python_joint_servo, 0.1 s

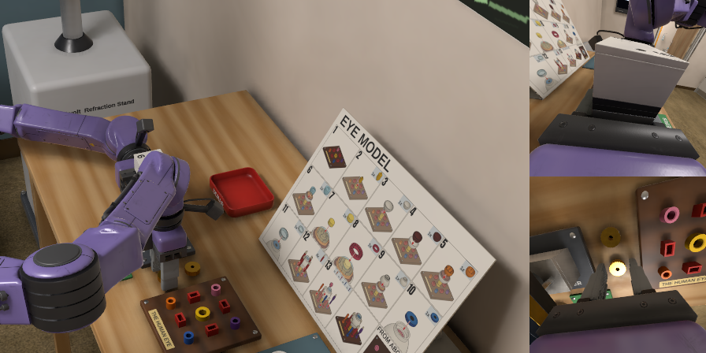R joints 102 34 70 92 -53 -92 -98, 532 -131 18, 0 0 -100, 3 -100 0, 41. L joints 51 30 122 83 122 55 -95, 556 -43 93, 3 -100 -7, -100 -3 0, 54. Torso joints 638. Camera 229 -1090 998, 36 71 -60, 91 -41 6
right.servo_j([1.783, 0.588, 1.228, 1.609, -0.920, -1.607, -1.717])
right.gripper.move(0.041)
left.servo_j([0.887, 0.525, 2.130, 1.449, 2.126, 0.961, -1.658])
left.gripper.move(0.054)
torso.move(0.638)

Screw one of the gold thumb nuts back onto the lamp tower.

right.servo_j([1.778, 0.588, 1.225, 1.611, -0.928, -1.598, -1.718])
left.servo_j([0.878, 0.526, 2.129, 1.447, 2.126, 0.961, -1.670])
left.gripper.move(0.044)
